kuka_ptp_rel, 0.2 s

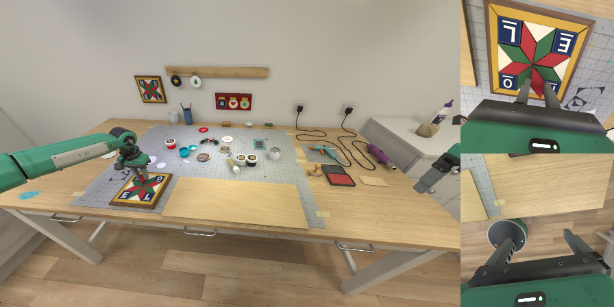R joints 100 90 -75 113 -80 113 -155, 408 -525 263, 0 0 -100, 0 -100 0, 110. L joints 92 59 -102 88 -89 80 25, 625 424 47, 0 0 -100, 6 100 0, 29. Torso joints 622. Base. Camera 141 2 563, 79 3 -61, 3 -100 0

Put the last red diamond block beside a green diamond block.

L: PTP_REL {A1 -0.44, A2 -0.04, A3 -0.08, A4 -0.11, A5 -0.19, A6 -0.46, A7 -0.03}
L: GRIP(23.6)
